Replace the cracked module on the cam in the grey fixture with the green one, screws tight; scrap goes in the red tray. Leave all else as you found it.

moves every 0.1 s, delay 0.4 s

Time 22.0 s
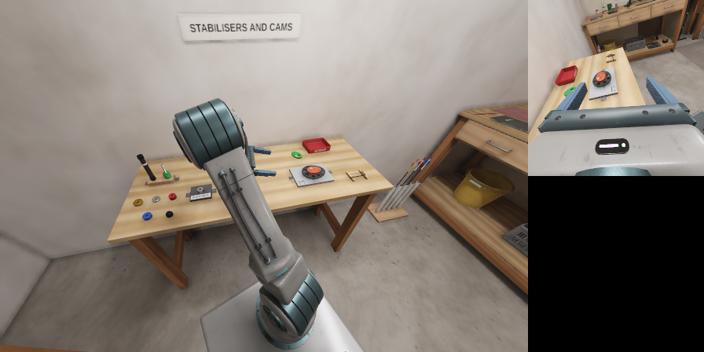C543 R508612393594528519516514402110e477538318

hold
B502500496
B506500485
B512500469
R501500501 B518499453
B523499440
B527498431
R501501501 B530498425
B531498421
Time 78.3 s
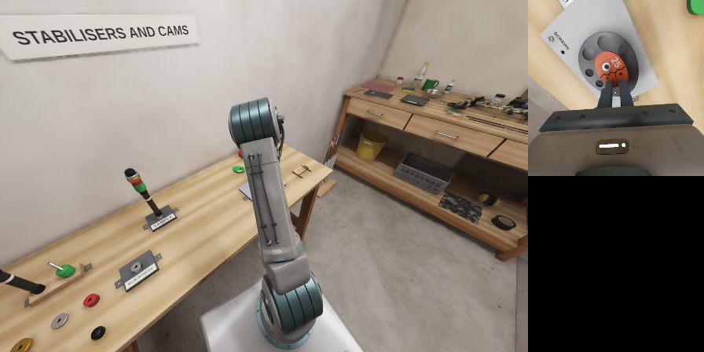C543 R506652411500600500482500598012e494544338

R500500500499556500500
R500500500499537499500
hold
hold
R500500500500500500500
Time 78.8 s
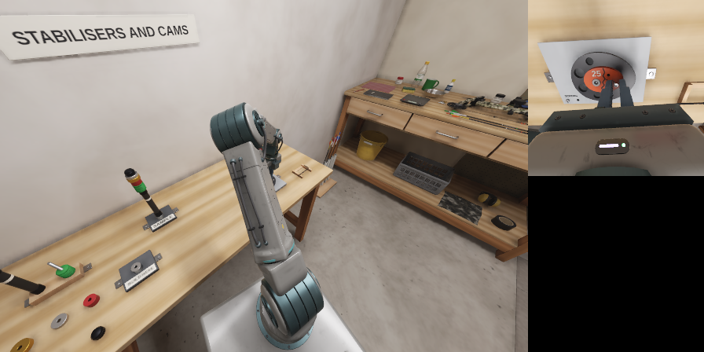C543 R506651411499600500577500564012e485548338

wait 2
R500500500501476500488
R500500500501453500500
R500500500501441501500
R500500500501440501500
R500500500501439501500
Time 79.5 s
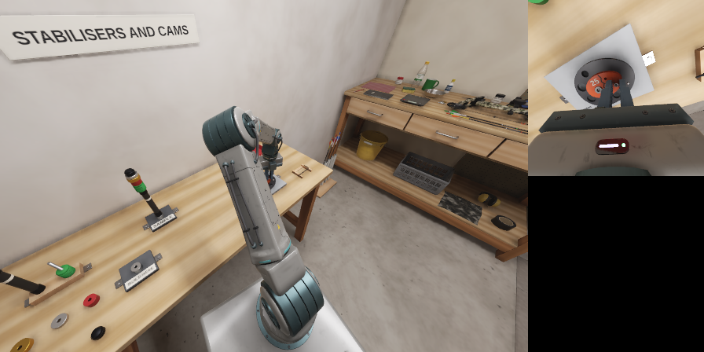C543 R506651411500600500593500537012e482549338

R500500500501440500500
R500500500501440500500
R500500500501440500500
R500499500500440501500
R500499500500440501500
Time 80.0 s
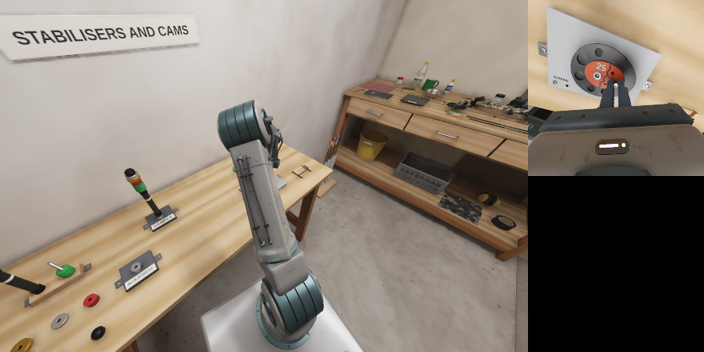C543 R506652411500600500516500599007e492545338

R500499500500440501500
R500499500501440500500
R500499500501440500500
R500500500501440500500
R500500500500440501500
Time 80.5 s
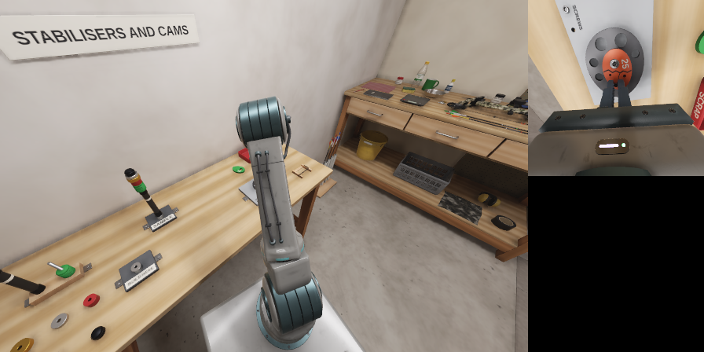C543 R505652411500600500422500563007e501543338

R500499500500440501500
R500499500500440501500
R500499500501440500500
R500500500501440500500
R500499500501440501500
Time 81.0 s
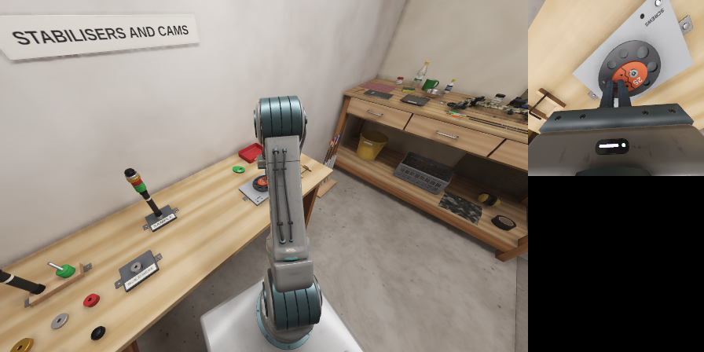C543 R505652411500600500407500464007e510542339

R500499500500440501500
R500500500500440500500
R500500500500440500500
R500500500500440500500
R500499500500440501500
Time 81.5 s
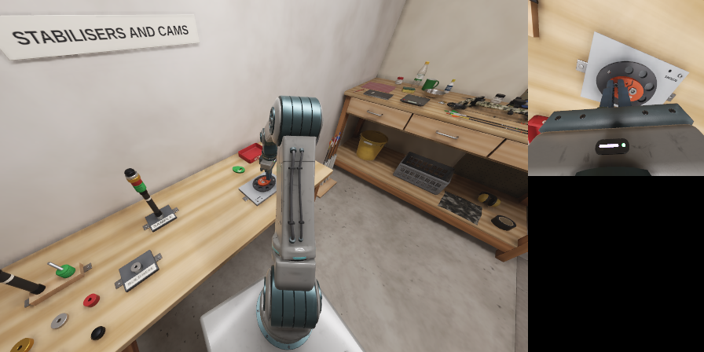C543 R505652411500600500475500403007e517542339

R500499500500440501500
R500500500500440501500
R500500500501444501500
R500499500501463501500
hold
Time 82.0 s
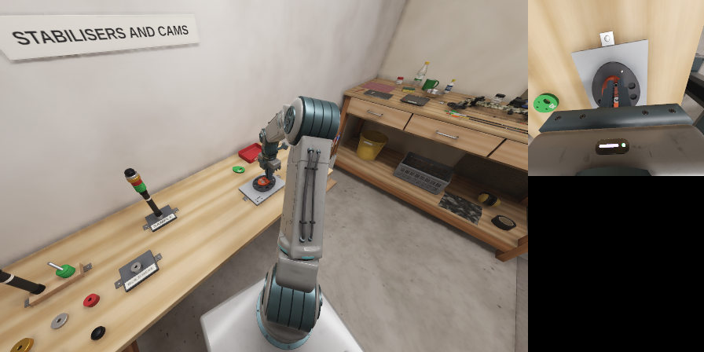C543 R505652411500600500578500438007e527544341

R500500500500497500500
hold
hold
hold
R500500500500500500510
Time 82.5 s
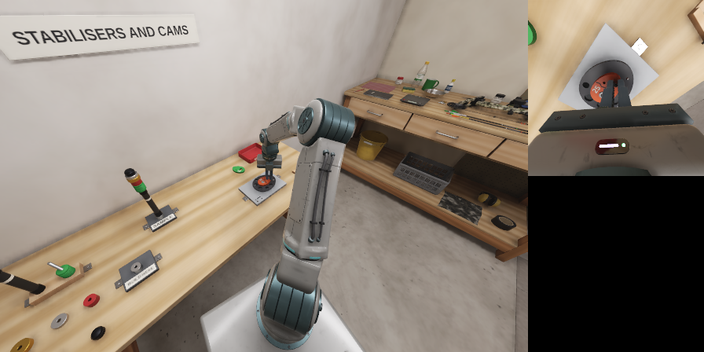C543 R505652411500600500600500497007e532546341

R500500500500500500505
hold
hold
R500500500500513500500
R500500500500535500500
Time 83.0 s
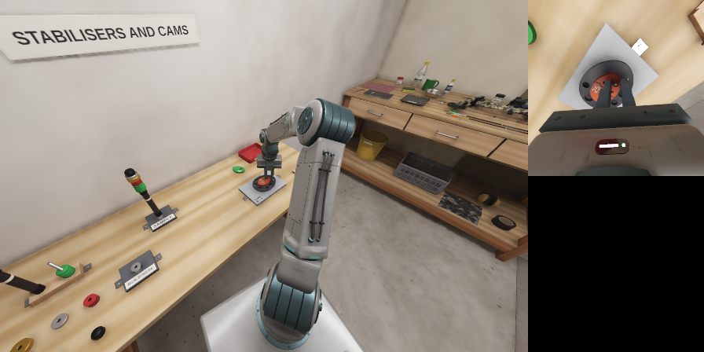C543 R505652411500600500600500498017e532546341

R499499500500553500500
R500499500500559500500
R500499500500560500500
R500500500499560500500
R500500500499560500500
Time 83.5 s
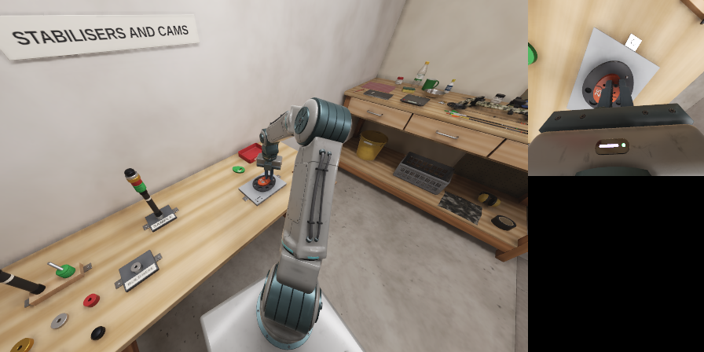C543 R505652411500600500591500458012e528545340

R500500500499560499500
R500500500500560499500
R499500500500560499500
R500500500500560500500
R500499500499560500500
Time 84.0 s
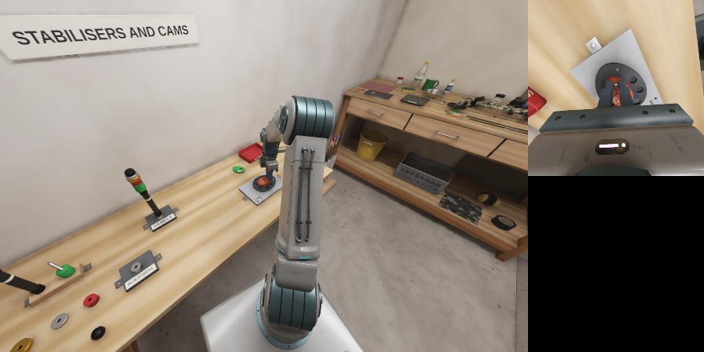C543 R505652411499600500519500402012e521543340

R500500500499560500500
R500500500499560500500
R500500500500560500500
R501500500499560499500
R500500500499560499500
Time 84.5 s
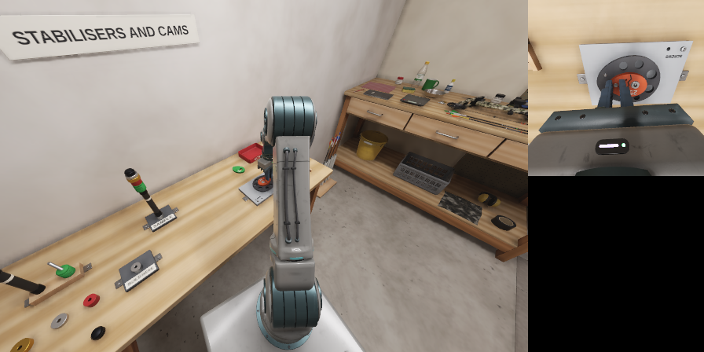C543 R505652411500600500424500435012e512542339

R500500500499560500500
R500500499500560500500
R500500499499560500500
R500500500499560499500
R500500500499560499500
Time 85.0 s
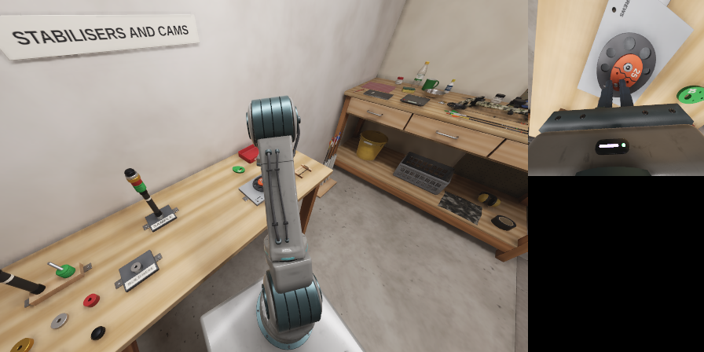C543 R505651411500600500410500543012e502543338

R500500500500560500500
R500501500499560500500
R500500500499560500500
R500500500499560499500
R500500500499560499500
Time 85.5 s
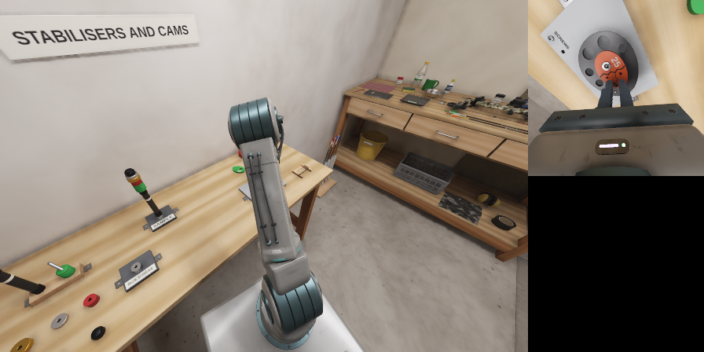C543 R506651411500600500482500598012e495544338

R501501500499560500500
R500500501500548500500
R500500500500525500500
hold
hold
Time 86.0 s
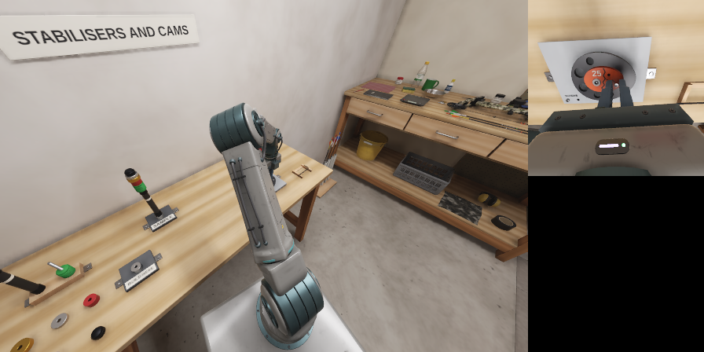C543 R506651411500600500583500556012e484548338

R501500500500500500500
R500500500500496500488
R500500500500477500500
R500499500501455500500
R500499500501443500500
